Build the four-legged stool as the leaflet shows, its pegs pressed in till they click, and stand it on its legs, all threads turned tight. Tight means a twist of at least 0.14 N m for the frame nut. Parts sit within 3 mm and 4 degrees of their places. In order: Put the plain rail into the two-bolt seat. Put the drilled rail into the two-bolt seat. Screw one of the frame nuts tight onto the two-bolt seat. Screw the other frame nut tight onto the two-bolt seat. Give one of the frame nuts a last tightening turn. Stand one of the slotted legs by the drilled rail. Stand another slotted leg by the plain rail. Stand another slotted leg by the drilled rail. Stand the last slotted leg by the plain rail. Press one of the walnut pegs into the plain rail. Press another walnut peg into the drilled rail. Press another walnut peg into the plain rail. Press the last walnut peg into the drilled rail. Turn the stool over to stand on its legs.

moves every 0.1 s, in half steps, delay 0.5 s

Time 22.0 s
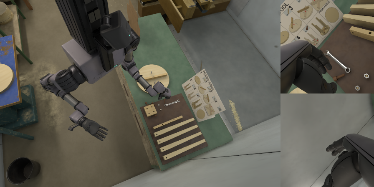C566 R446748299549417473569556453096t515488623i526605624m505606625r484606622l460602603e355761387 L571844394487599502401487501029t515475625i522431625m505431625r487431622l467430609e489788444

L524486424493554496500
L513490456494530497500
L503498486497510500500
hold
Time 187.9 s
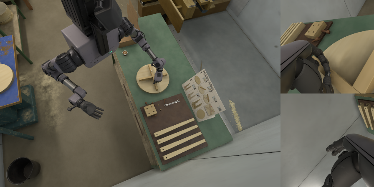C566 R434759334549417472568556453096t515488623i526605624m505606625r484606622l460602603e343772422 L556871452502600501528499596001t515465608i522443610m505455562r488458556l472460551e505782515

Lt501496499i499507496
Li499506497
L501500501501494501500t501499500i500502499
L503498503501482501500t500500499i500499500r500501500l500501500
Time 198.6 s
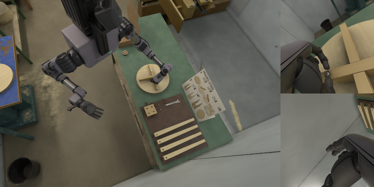C566 R434759334549417473568556453096t515488623i526605624m505606625r484606622l460602603e343772422 L555872452500600500584500554008t516470609i522437610m505457572r489459563l473461557e515788496

Lt501496497i500504497m500500499r500500499l500500499
Li500505497m500500498r500500498l500500498
L499500499500520500500t500496499m500500497
L496500499500552500500t500497499i500503499r500500498
L497500497500570500500t500496499i500504499m500500498l500499499
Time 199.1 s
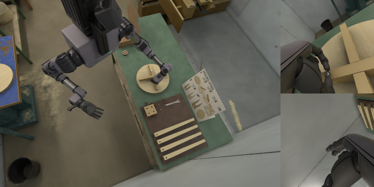C566 R434759335549417472568556453096t515488623i526605624m505606625r484606622l460602603e343772422 L555871452500600500584500554005t516468609i522439610m505457574r489460566l473463560e515788496

L497500497500568500500m500500498r500499498l500499498
L496500499503556500500t500494498i500505498
L497500500503548500500t500493497i499507497
L497502500500540500500t500492497m500500499r500500499
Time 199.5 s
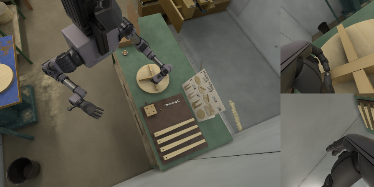C566 R434759335549417472568556453096t515488623i526605624m505606625r484606622l460602603e343772422 L555872452500600500590500544002t516466607i522442608m505456572r489460564l473463558e515789494

L497502500500534500500t500491497i499508496l500500499
L497502500503530500500t500491496i499509495m500500499r500500499
L497502500503526500500
L497502500500520500500t501489495i499510494m500500499r500500499
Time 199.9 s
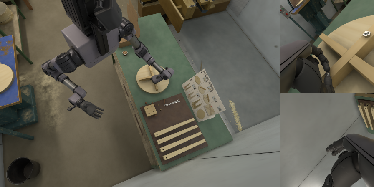C566 R434759335549417472568556453096t515488623i526605624m505606625r484606622l460602603e343772422 L555871452500600500600500499002t516466608i522442609m505456570r489459562l473462556e514792482

L497502500
Lt502488495i499512493m500500499r500500499l500500499
hold
hold
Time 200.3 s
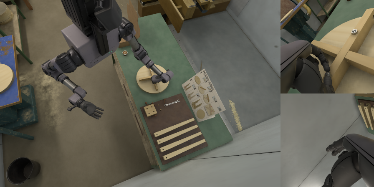C566 R434759334549417472568556453096t515488623i526605624m505606625r484606622l460602603e343772422 L554871452500600500597500474002t516466608i522442609m505456569r489459561l473462555e513793476

Lt501493497i500507496
Lt500500499i500500499l500500501
Lt500501500i500499500
Lt500501500
Lt500501500i500498500
Lt500502500i500498500
Lt500503500i500497500
hold
Li500499500
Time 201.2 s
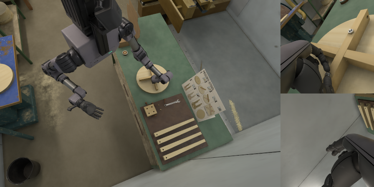C566 R434759334549417472568556453096t515488623i526605624m505606625r484606622l460602603e343772422 L554871452500600500595500468003t516467607i522442609m505456568r488459560l473462555e512793474

Lt500500501i500499500m500500503r500501503l500500502
L500498500500480500500m500500505r500501504l500501503
L503496500500442500500m500500505r500501505l500501503
L507496502500416500500l500500502
L507498502500408500500m500500502
L504498501497404500500l500500501
L503498503497402500500
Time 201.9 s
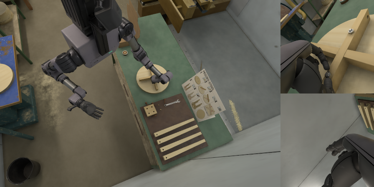C566 R434759334549417472568556453096t515488623i526605624m505606625r484606622l460602603e343772422 L554871452500600500595500468008t515470608i522438609m505456568r489459561l473462555e512793474

L503498503497404500500
L503500500497402500500r500500501
L503500503497402500500
L503500503497402500500
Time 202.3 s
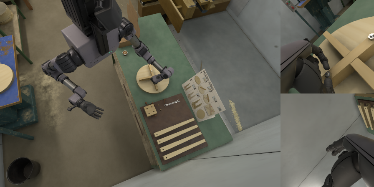C566 R434759335549417473568556453096t515488623i526605624m505606625r484606622l460602603e343772422 L555871452500600501598499522008t515470608i522438609m505457573r489460565l473462559e515791486

L501500504499402499500
L500504503499404499500
L499504501497424497500
L499500499497464497500
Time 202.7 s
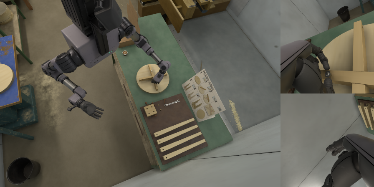C566 R434759335549417473568556453096t515488623i526605624m505606625r484606622l460602603e343772422 L556871452500600501557499582008t515470608i522438609m505457574r489460566l473462559e512785506

hold
hold
hold
L500500500500514500500
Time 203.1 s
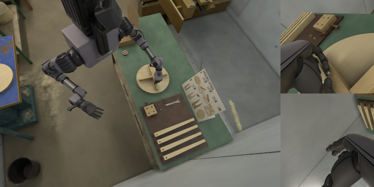C566 R434759335549417473568556453096t515488623i526605624m505606625r484606622l460602603e343772422 L556871453499600501488499599008t515470608i522438609m505457574r489460566l473462559e500782518

L500498500500530500500
L501500499500534500500
L500502497500532500500
L500502497500518500500
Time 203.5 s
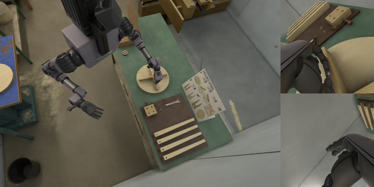C566 R434759334549417472568556453096t515488623i526605624m505606625r484606622l460602603e343772422 L556871453500600500472500596007t515470608i522438609m505457574r489460566l473462559e496782519

L501500499500506500500
hold
hold
Lt500497500i500503500
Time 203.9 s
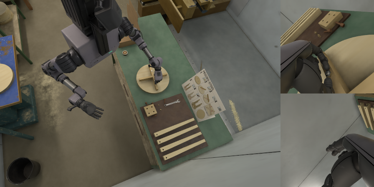C566 R434759335549417472568556453096t515488623i526605624m505606625r484606622l460602603e343772422 L556871453500600500489500599007t515469608i522438609m505457574r489460566l473462559e500782519

Lt500496500i500504500
Lt500496500i500504500
Lt500497500i500504500
Lt500501500i500499500
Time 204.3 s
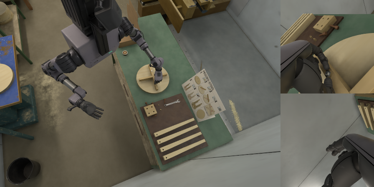C566 R434759334549417472568556453096t515488623i526605624m505606625r484606622l460602603e343772422 L556871452500600500498500600007t516469608i522438609m505457574r489460566l473462559e502782518

Lt501494497i500507496m500500499r500500498l500500499
Lt502486492i499514491m500500497r500500497l500500498
Lt503480489i498519488l500500497
L499502501500522500500m500500497r500500497
L497502500500562500500t503480489i498520487m500500497r500500497l500500498
L497502500501590501500m500500497l500500498
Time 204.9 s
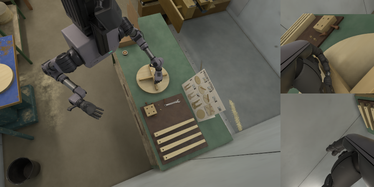C566 R434759334549417472568556453096t515488623i526605624m505606625r484606622l460602603e343772422 L556871452500600500498500600002t516466608i522441609m505457574r489460566l473462559e502782518

L496502499501602501500m500500497r500500497l500500498
L494502500500602500500m500500497l500499498
L493504501501604501500i499521485m500500497r500499497l500499498
L494504503503592503500
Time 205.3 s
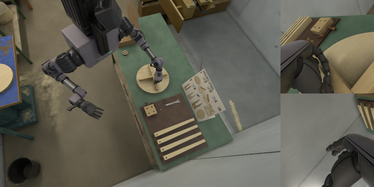C566 R434759334549417472568556453096t515488623i526605624m505606625r484606622l460602603e343772422 L556871452501600500511500599000t516464607i522442609m505456570r489460563l473462556e503782517

L496504501501576501500m500500497r500499498l500499498
L496502504501558501500
L496502504501546501500
L497502503501540501500m500499499r500499499l500499499
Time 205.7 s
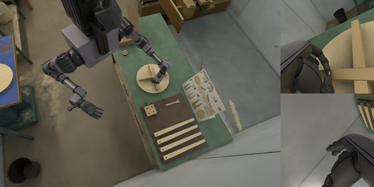C566 R434759334549417472568556453096t515488623i526605624m505606625r484606622l460602603e343772422 L556871451501600499575499566001t516465608i522441610m505456567r489460559l473462554e513786503

L496502504503534500500
L496502504501530499500
L497502503500528500500
L499502504501520501500
